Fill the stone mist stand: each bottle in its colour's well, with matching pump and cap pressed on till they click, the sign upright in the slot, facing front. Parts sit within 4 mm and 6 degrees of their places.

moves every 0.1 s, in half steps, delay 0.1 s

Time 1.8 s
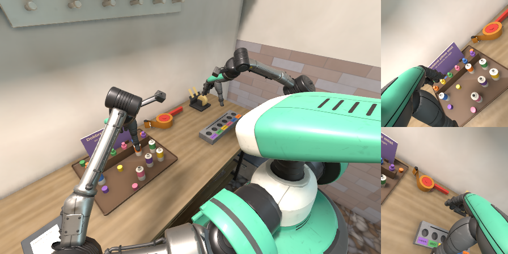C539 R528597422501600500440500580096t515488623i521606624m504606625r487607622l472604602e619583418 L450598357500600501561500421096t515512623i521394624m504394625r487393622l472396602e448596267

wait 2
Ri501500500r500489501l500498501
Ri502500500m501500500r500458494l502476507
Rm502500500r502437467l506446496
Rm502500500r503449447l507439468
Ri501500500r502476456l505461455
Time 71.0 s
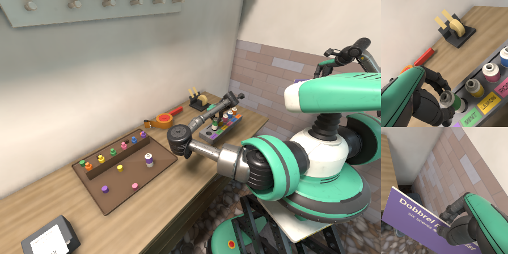C539 R671594463500600500500500600000t516539624i523552626m506552625r490543556l478542551e724600402 L539650453504600505559502419027t515476625i524434626m506435625r490457556l478458551e492615370

L497512499505500496500
L499518498
L500522500
L500528500
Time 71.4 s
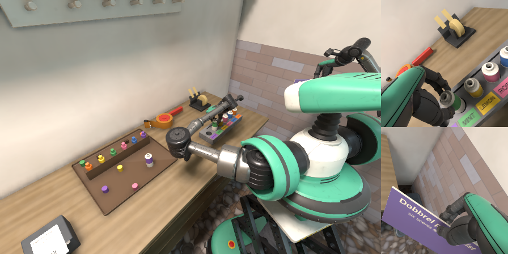C539 R671594463500600500500500600000t516539624i523552626m506552625r490543556l478542551e724600402 L539653453506600507559502419027t515476625i524434626m506435625r490457556l478458551e491617368

L500532500
L499526498
L500512500
hold
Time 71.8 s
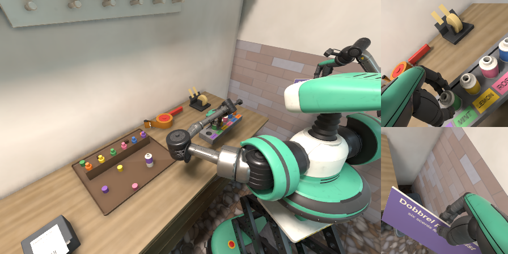C539 R671594463500600500500500600000t516539624i523552626m506552625r490543556l478542551e724600402 L539659453505600507559502419027t515476625i524434626m506435625r490457556l478458551e491619368

hold
hold
L500500500t500494499i500503499m500502499
L500498500t501500500i500500501m500501500
Lt500501500i500499500m500499500
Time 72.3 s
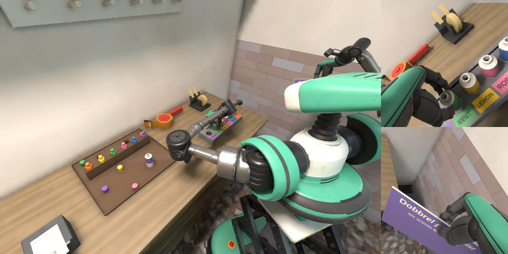C539 R671594463500600500500500600000t516539624i523552626m506552625r490543556l478542551e724600402 L539658453506600507559502419029t515477625i524433626m506435625r490457556l478458551e491619368

Lt500502500i500498500m500498500
Lt500502500i500498499m500497500
Lt500502500i500498500
L499494498i500496500m500497500r500501501l500501501
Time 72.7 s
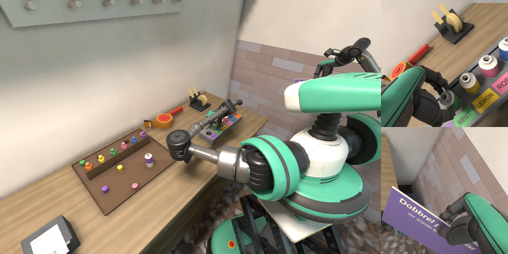C539 R671594463500600500500500600000t516539624i523552626m506552625r490543556l478542551e724600402 L539658453506600507559502419033t515479625i524431626m506432625r490457556l478458551e491619368

L499474498t500506500i500492500m500492500r500500503l501502504
L494450496t500507500i499490500m500489500r500501504
L477436483500498500500t500505500r501503505l501502505e488468483
L454432467500496500500r500502506l500500503
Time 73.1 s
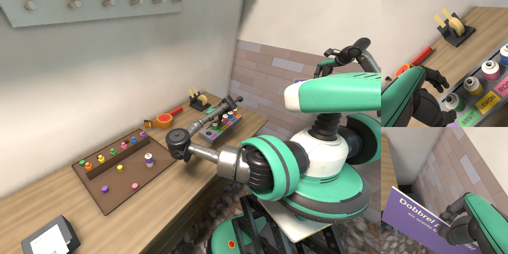C539 R671594463500600500500500600000t516539624i523552626m506552625r490543556l478542551e724600402 L537650452505600507559502420049t515485625i524421626m506422625r490459560l478460555e490615366

L435444453498494501500l500500503
L421462445498492501500r500499503
L415476441498492501500r500500502l500500502
L417482438498492501500
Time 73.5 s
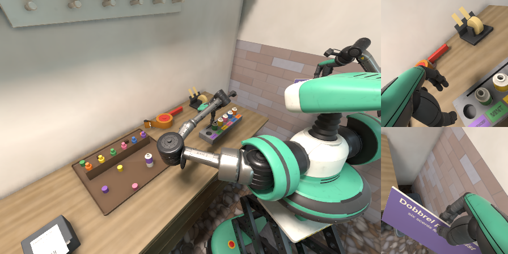C539 R671594463500600500500500600000t516539624i523552626m506552625r490543556l478542551e724600401 L521641441505600507563502423050t515486625i523420626m506421625r490459565l478460558e484611351

L417486438498490501500l501500501
L415490439498490501500l501501501
L415494439498490501500
L415494439499490503500
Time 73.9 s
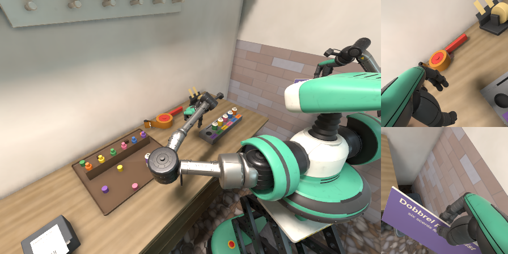C539 R671594463500600500500500600000t516539624i523552626m506552625r490543556l478542551e724600401 L503638428504600507569502427050t515486625i523420626m506421625r490460566l479461560e481609330

L415498439499492503500
L415500439498492501500
L414500437498490501500
L414502437498490501500
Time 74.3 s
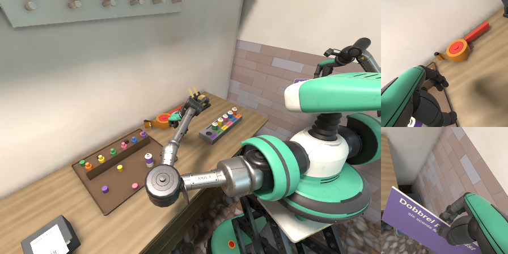C539 R671594463500600500500500600000t516539624i523552626m506552625r490543556l478542551e724600401 L485638415503600506573502432050t515486625i523420626m506421625r490460566l479461560e484605311

L415504439498490501500e524490430
Rt501519492i499490496m499491495 L415506439500490500500e527494437
L417510438500490500500e527496444
L417516438499492503500
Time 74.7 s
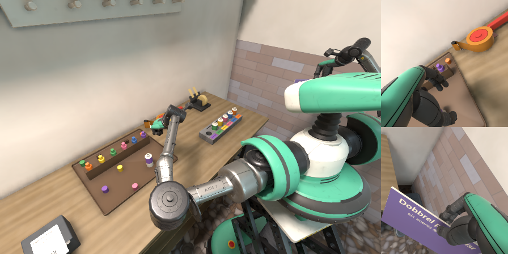C539 R671594463500600500500500600000t515539624i525552626m506552625r490543556l478542551e724600401 L466640401503600506578502437050t515486625i523420626m506421625r490460566l479461560e489603298

Ri497493497 L420526442499492503500
L426536448
L449544463500496500500
Ri498491496 L474548480
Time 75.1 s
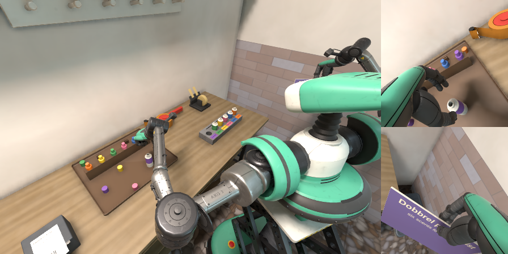C539 R671594463500600500500500600000t515539624i524553626m506552625r490543556l478542551e724600401 L451647391502600506580502441050t515486625i523420626m506421625r490460566l479461560e494602291

L491532493
hold
L500500500
hold
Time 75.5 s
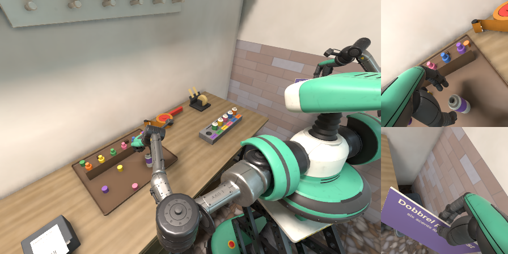C539 R671594463500600500500500600000t515539624i525552625m507552625r490543556l478542551e724600401 L450651390502600506581502441050t515486625i523420626m506421625r490460566l479461560e494602290

L500502500t500497500i500503500m500503500
L500510500i500502500m500501500
L500518500t501493499i500504499m500503499r500500499l500500499
L500522500t500499500i500501500m501500500r500499500l501500500
L500524500t500495499i500504499m500503499r500500499l500500499
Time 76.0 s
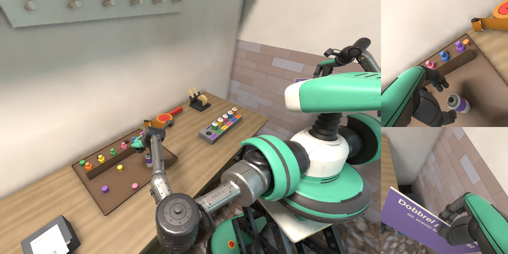C539 R671594463500600500500500600000t515539624i525552625m507552625r490543556l478542551e724600401 L450654390501600505581502441043t515481624i523424625m506423625r490460566l479461559e494601291

L500528500t500499500i500502500m500501501r500500501l500500501
L500530500t500496500i500505500m500504500
Rt502519493i497492497 L500520500t500497500i500504500m500504500
Lt500497500i500505500m500505500
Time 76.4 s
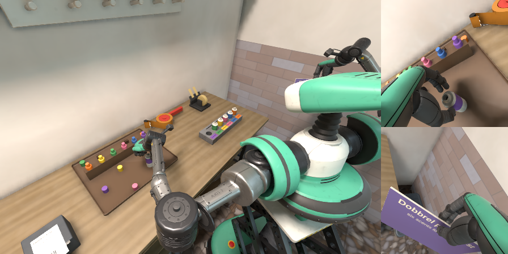C539 R671594463500600500500500600000t515539624i525552625m507552625r490543556l478542551e724600401 L450660390502600505581502441037t515478624i523427625m506426625r490460566l479461560e493601291

L500500500t500497500i500505500m500504500
Lt500497500i500505500m500504500
Lt500501500i500502500m500505500
L500500500i500499500
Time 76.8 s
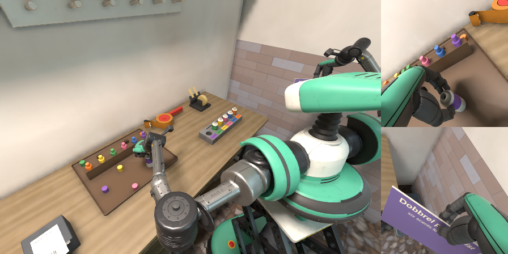C539 R671594463500600500500500600000t516539624i524553626m506552625r490543556l478542551e724600401 L450660390501600506581502441030t515476624i523432626m506431625r490460567l479461560e493601291

Lm500504500
Lt500499500i500501500m501500500
Lt500493499i500504499m500501499r500500499l500500499
Lt500492499i500505499m500502499r500500497l501500497
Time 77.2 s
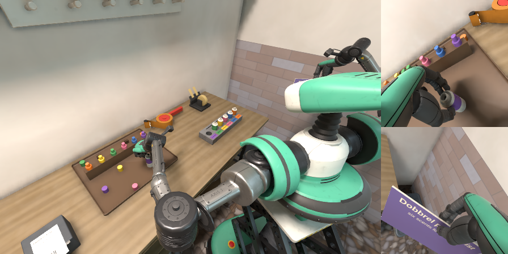C539 R671594463500600500500500600000t516539624i524553626m506552625r490543556l478542551e724600401 L450661390501600506581502441030t515478624i523432626m507433625r490460566l479461560e493601291

hold
Lt501492499i500504499m500504499r500500497l501499497
Lt501491498i499505499r500500497l501500497
Lr500500497
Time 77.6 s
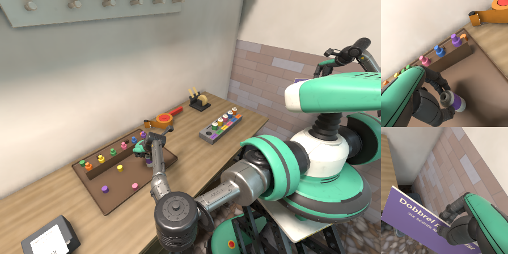C539 R671594463500600500500500600000t516539624i524553626m506552625r490543556l478542551e724600401 L450661390501600506581502441028t515476624i524433625m507434625r490460563l479460556e493601291

Lt501490498i499506499m500505499r500500497l500500498
L500496500t501489498i499507499r500500497l500500498
L500474500m499506498l500500498
L503446501i499507498r500499497l500499498
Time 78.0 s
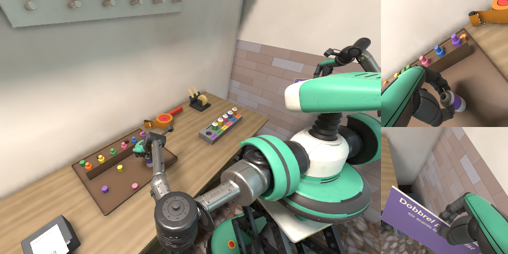C539 R671594463500600500500500600000t516539624i524553626m506552625r490543556l478542551e724600401 L450659390501600505581502441027t515476624i524433626m506434625r490460559l479461553e494601291

L509418507t502488497e500506500
L519404512500502500500m500505498l500499499
L537404525500506500500t502487497m500505498r499499499l500499499
L551414537498508501500t501485497i499508498m500506498
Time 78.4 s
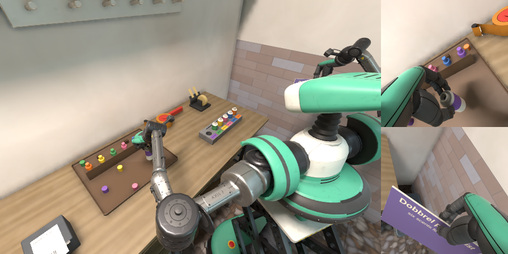C539 R671594463500600500500500600000t516539624i524553626m506552625r490543556l478542551e724600402 L453642392501600506580503440027t515476624i524433625m506435625r490459557l479459552e493602292

L567430544498508501500r500499499l500499499
L578444551499510498500r500498499
L583460555499510498500
L587470558500510500500
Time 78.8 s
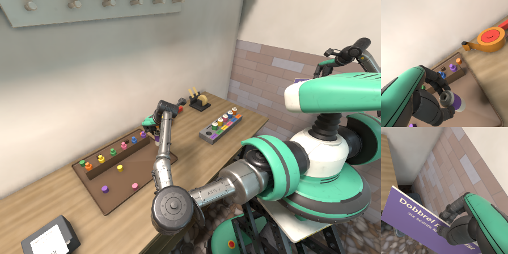C539 R671594463500600500500500600000t516539624i524553626m506552625r490543556l478542551e724600402 L468628402502600505576502435026t515475624i524433625m506435625r490458556l478458551e488603302

L587478560500510500500
L590484561500510500500
L592492561499510498500
L592498561499510498500e483506591
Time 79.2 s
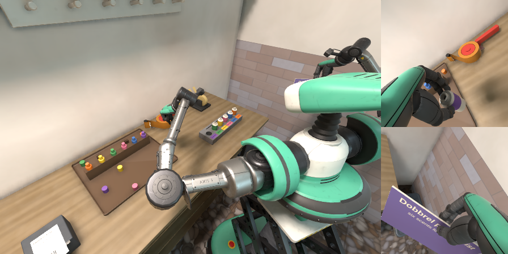C539 R671594463501600500500500600000t516539624i524553626m506552625r490543556l478542551e724600402 L487624415502600505571502430026t515475624i524433625m506435625r490457556l478458551e482605319

Rt503519492i498490496 L592504561500510500500e490504593
L592506561500512500500e497502592
L591516559499512498500
Ri497492497 L588520558502510499500
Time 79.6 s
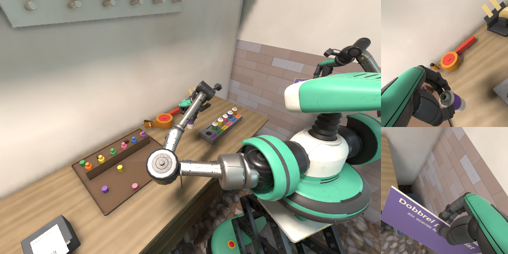C539 R671594463501600500500500600000t516539624i525552626m507552625r490543556l478542551e724600401 L507625428503600504565501424026t515475624i524433625m506435625r490457556l478458551e481606339

L586534556502510499500
L580546552500510500500
L566568542500508500500
Ri497490496 L549580531
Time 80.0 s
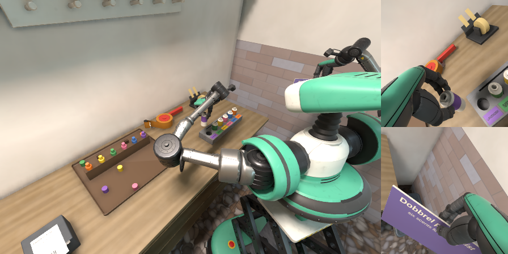C539 R671594463501600500500500600000t516539624i525553626m507552625r490543556l478542551e724600401 L524633439503600503560501420026t515475624i524433625m506435625r490457556l478458551e485611355

L528578518501502497500e507524514
L513564506e503516501
L502536499
L499514498
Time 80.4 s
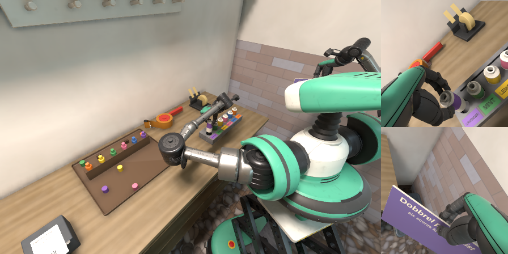C539 R671594463500600500500500600000t516539624i524553626m507552625r490543556l478542551e724600401 L530649443503600503559501419026t515475624i524433625m506435625r490457556l478458551e486615357

hold
hold
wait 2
L499498498
L499496498
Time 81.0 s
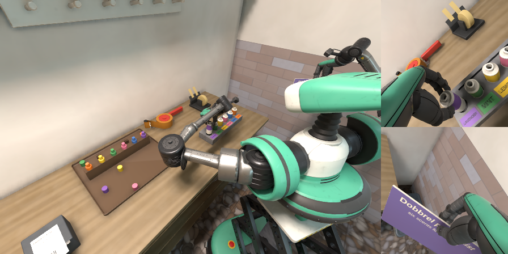C539 R671594463500600500500500600000t516539624i524553626m507552625r490543556l478542551e724600401 L530649443504600504559501419026t515475624i524433625m506435625r490457556l478458551e486615357

hold
L500498500
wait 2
L501508502
L501518502
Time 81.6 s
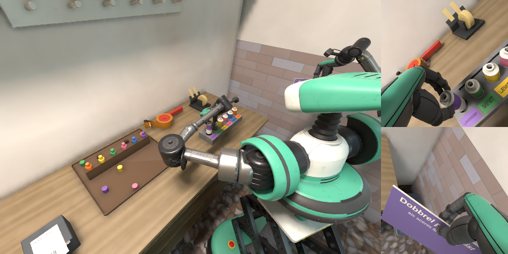C539 R671594463500600500500500600000t516539624i524553626m507552625r490543556l478542551e724600401 L530650443504600504559501419026t515475624i524433625m506435625r490457556l478458551e486615357

L501524502
L502528499
L502532499
L499534498
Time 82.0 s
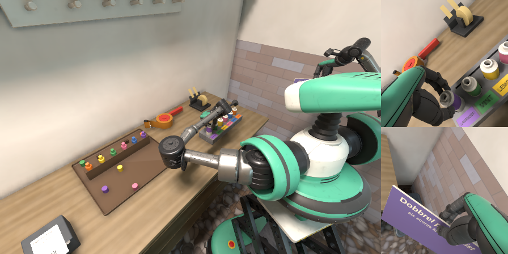C539 R671594463500600500500500600000t516539624i524553626m507552625r490543556l478542551e724600401 L530656443504600504559501419026t515475624i524433625m506435625r490457556l478458551e486618357

L499522498
hold
L500500500
hold
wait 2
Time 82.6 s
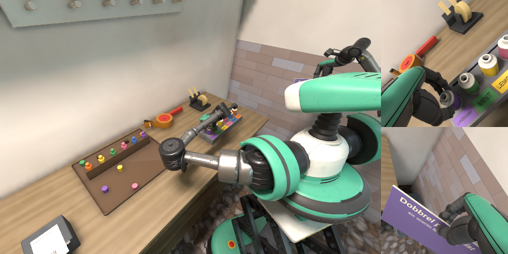C539 R671594463500600500500500600000t516539624i524553626m507552625r490543556l478542551e724600401 L530658443504600504559501419027t515476624i524433625m506435625r490457556l478458551e486619356

Lt501493498i499504499m500503499
L500498500t501500500i500501500m500501500
Lt500501500i500499500m500499500
Lt500501500i500498500m500498500
Lt500501500i500497500m500497500
Lt500502500m500497500
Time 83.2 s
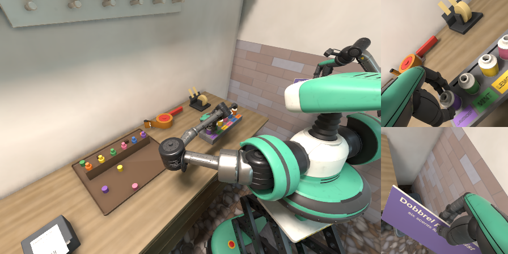C539 R671594463500600500500500600000t516539624i524553626m507552625r490543556l478542551e724600401 L530658443504600504559501419031t515478625i524431626m506432625r490457556l478458551e486619356

L500494500i500498500
L499472498t500504500i500494500m500494500r500501504l500501503
L495446498i500495500m500494500
L474424488501498502500t500502500r500502507l501502506
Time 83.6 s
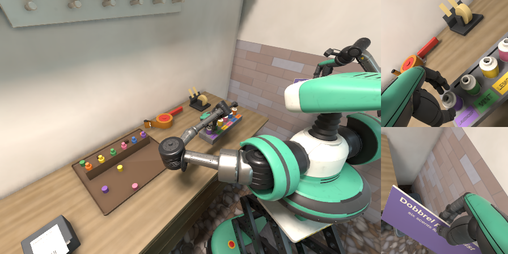C539 R671594463500600500500500600000t516539624i524553626m507552625r490543556l478542551e724600401 L529653443504600504559501419040t515481625i524426626m506427625r490458559l478459553e486617356

L453418476498494501500l500501503e484464467
L430430465498488501500r500499503l500500503e482464449
L413448459498484501500r500500502l500500502
L405462453498482501500r500500502
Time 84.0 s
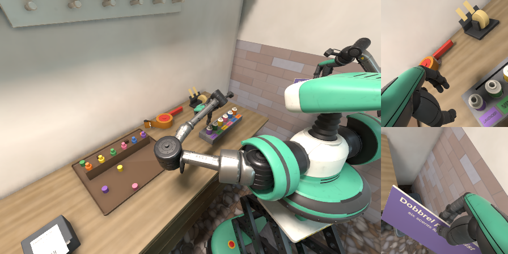C539 R671594463500600500500500600000t516539624i524553626m507552625r490543556l478542551e724600401 L516638436503600504565501424042t515482625i524425626m506425625r490458564l478460557e482610346

L402472452498482501500
Rt502518493 L402478452498480501500l501500501
L400482453498480501500r500501501
L400486451498480501500
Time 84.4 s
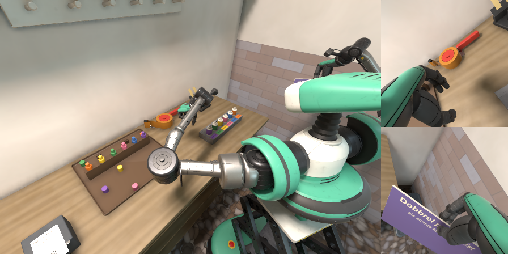C539 R671594463500600500500500600000t516539624i524553626m507552625r490543556l478542551e724600401 L492633425502600503576500435042t515482625i524425626m506425625r490460566l479460559e481608331

L400490451498482501500l500501501
L400490451498482501500
L400492451499480503500
L400494451499480503500
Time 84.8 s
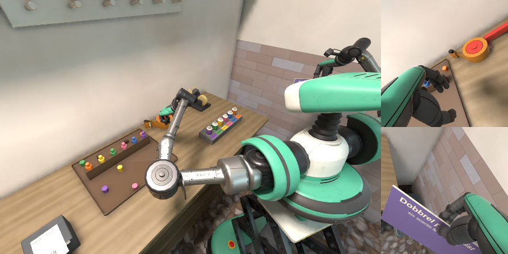C539 R671594463500600500500500600000t516539624i524553626m507552625r490543556l478542551e724600401 L470631414502600503584500446042t515482625i524425626m506425625r490460566l479461560e482606318

L400496451498480501500
L400496451498482501500
L399498449499482503500
L399500449501482502500
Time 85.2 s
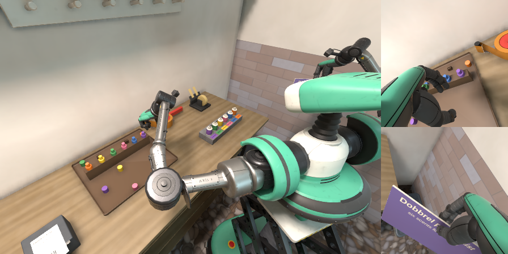C539 R671594463500600500500500600000t516539624i524553626m507552625r490543556l478542551e724600401 L451630405501600502590500457042t515482625i524425626m506425625r490460566l479461560e484605311

L400502451501480502500
L400502451499480503500
L400504451498482501500
L400506453498482501500
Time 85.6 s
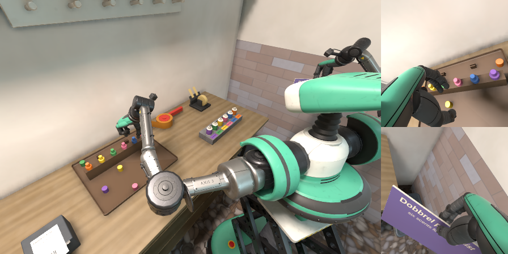C539 R671594463500600500500500600000t516539624i524553626m507552625r490543556l478542551e724600401 L430631394501600501595499470042t515482625i524425626m506425625r490460566l479461560e485604309

L400508453499480503500
L400510453499480503500
L400514451499480503500
L402520452499482503500
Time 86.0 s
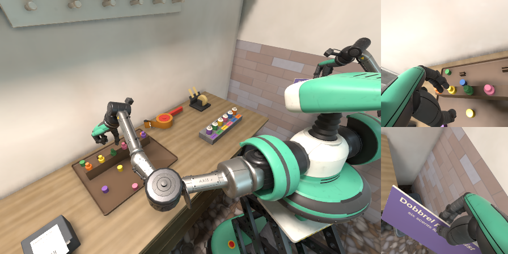C539 R671594463500600500500500600000t516539624i524553626m507552625r490543556l478542551e724600401 L405634382501600501599499485042t515482625i524425626m506425625r490460566l479461560e483605314

L403524454499482503500
L408536456499486503500e491508546
L416548462499490503500e490504550
L442556474
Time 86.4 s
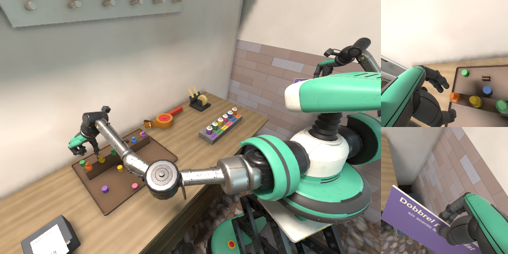C539 R671594463500600500500500600000t516539624i524553626m507552625r490543556l478542551e724600401 L389641374501600500600499494042t515482625i524425626m506425625r490460566l479461560e481607324

L470556487
L490536497
hold
hold
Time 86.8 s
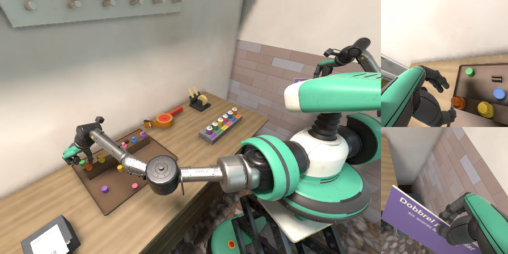C539 R671594463500600500500500600000t516539624i524553626m507552625r490543556l478542551e724600401 L385649372500600500600500495042t515482625i524425626m506425625r490460566l479461560e481609326

hold
L500500500
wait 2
L501500502
hold
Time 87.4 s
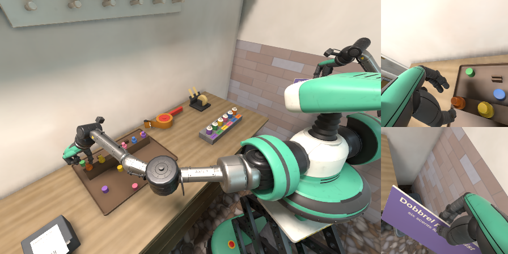C539 R671594463500600500500500600000t516539624i524553626m507552625r490543556l478542551e724600401 L385649372500600500600500495042t515482625i524425626m506425625r490460566l479461560e481609326

hold
hold
L503510501t500499500i500501500m500501500
L503520503t500493499i500504499m500503499r500500499l500500499
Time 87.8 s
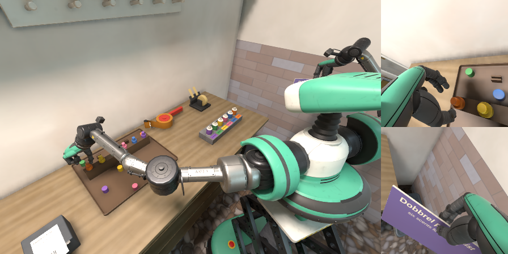C539 R671594463500600500500500600000t516539624i524553626m507552625r490543556l478542551e724600401 L385650373500600500600500495042t515482625i524425626m506425625r490460566l479461560e481609325

L503524503t500497500i500503500m500502500r500499500l501500500
L503526503t500497500r500499500
L503530501t501492499i499504500m500504500r500500499l500499499
L501532502t500496500i500504500m500504500r500501500l500499500
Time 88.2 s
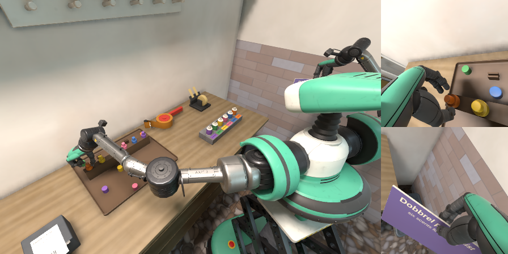C539 R671594463500600500500500600000t516539624i524553626m507552625r490543556l478542551e724600401 L385656373500600500600500495033t515476624i524429625m506428625r490459566l479461559e481610325

L500522500t500496500i500505500m500504500
L500508500t499498500i501504500m500504500r500500501l500500501
Lt500497500i500505500m500504500
Lt500497500i500505500m500504500
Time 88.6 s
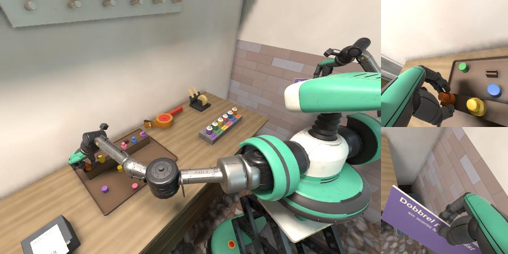C539 R671594463500600500500500600000t516539624i524553626m507552625r490543556l478542551e724600401 L385659374500600500600500495024t515472624i524434625m506433625r490460566l479460560e481611325

Lt500501500i500501500m500504500
Rt501518493 Lm500504500
Lt500498500i500502500m501500500
Lt501488497i499507498m500503498r500500498l500500499
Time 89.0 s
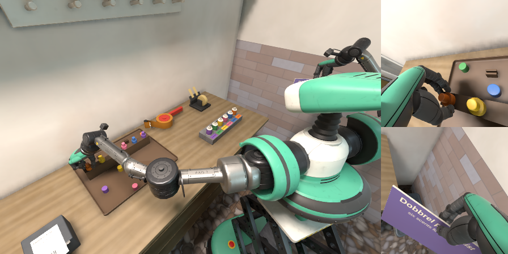C539 R671594463500600500500500600000t516539624i524553626m507552625r490543556l478542551e724600401 L385659374500600500600500495023t515474624i524435626m506436625r490460566l479460560e481611325

Lt502481495i498510497m500505497r500500497l501500497
Lt502483495m500506497
L500496500m500506498r500500497
L500474500m500507498r500500497l500500498
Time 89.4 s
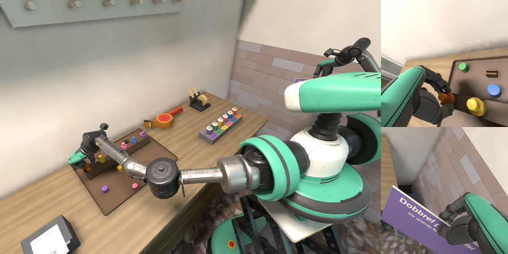C539 R671594463500600500500500600000t516539624i524553626m507552625r490543556l478542551e724600401 L385659374500600500600500495019t515470624i523437625m506436624r490460563l479460557e481611325

L500448500t502484495i499509497l500500498
L502430499t502483495r500500497l500500498
L505422502i499510497r500500497l500499498
L522418515t502482494m499508497l500499498
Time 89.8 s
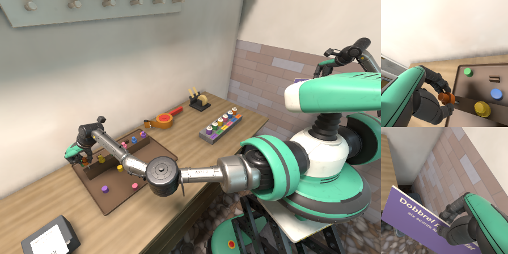C539 R671594463500600500500500600000t516539624i524553626m507552625r490543556l478542551e724600401 L386645374500600500600500495019t515470624i524437625m506436625r490460560l479460554e481608325

L544420529500502500500t502479493i498511496m499509496r500499498l500499498
L568436542500508500500l500499498
L585452553500514500500t502479493i498512496r499499498
L592466556501516497500r499499499l500499498
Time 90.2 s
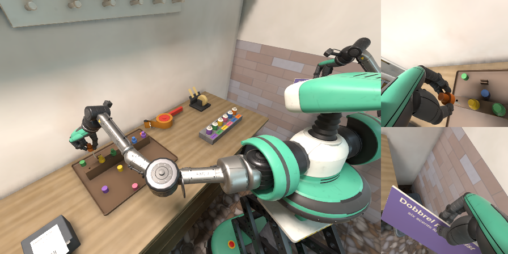C539 R671594463500600500500500600000t516539624i524553626m507552625r490543556l478542551e724600401 L401630384499600500599501488018t515470624i524437625m505437624r490459557l478459552e482606320

L593476558501518497500
L596482561501518497500r500498499
L596484561501518497500
L596486561501518497500
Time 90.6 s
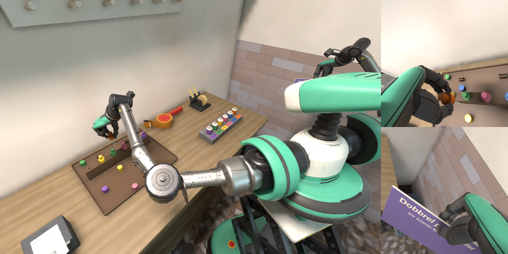C539 R671594463501600500500500600000t516539624i524553626m507552625r490543556l478542551e724600401 L421626396499600501597501475018t515470624i524438625m506437624r490457556l478458550e482606317

L598490561501518497500
L598492561501518497500
L598494561501518497500
L599494563499518498500
